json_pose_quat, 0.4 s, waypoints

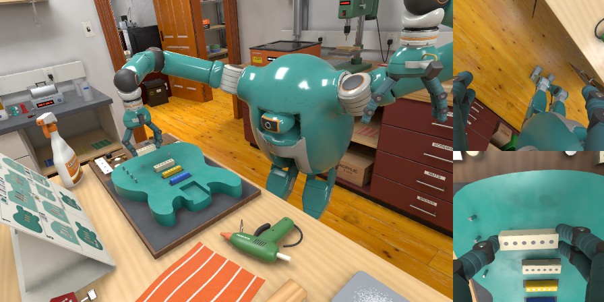R 485 -332 980, -1 -1 -100, -97 22 1, 64, tips 0 -41 145, 12 40 146, -12 40 146. L 287 380 1134, 0 1 -100, 50 -87 -1, 126, tips 0 75 145, 12 -74 147, -12 -74 147. Base. Camera 959 438 1397, -67 -57 -48, -60 79 -11
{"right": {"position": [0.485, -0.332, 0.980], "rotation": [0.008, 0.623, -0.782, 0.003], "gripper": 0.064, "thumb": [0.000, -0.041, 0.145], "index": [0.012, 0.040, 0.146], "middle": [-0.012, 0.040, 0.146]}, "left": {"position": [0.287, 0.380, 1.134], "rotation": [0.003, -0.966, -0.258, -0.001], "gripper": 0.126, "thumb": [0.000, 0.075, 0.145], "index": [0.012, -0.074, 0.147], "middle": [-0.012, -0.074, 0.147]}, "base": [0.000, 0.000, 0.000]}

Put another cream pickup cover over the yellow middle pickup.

{"right": {"position": [0.493, -0.234, 0.978], "rotation": [0.004, 0.619, -0.786, 0.000], "gripper": 0.049, "thumb": [0.000, -0.028, 0.143], "index": [0.012, 0.030, 0.145], "middle": [-0.012, 0.030, 0.145]}}
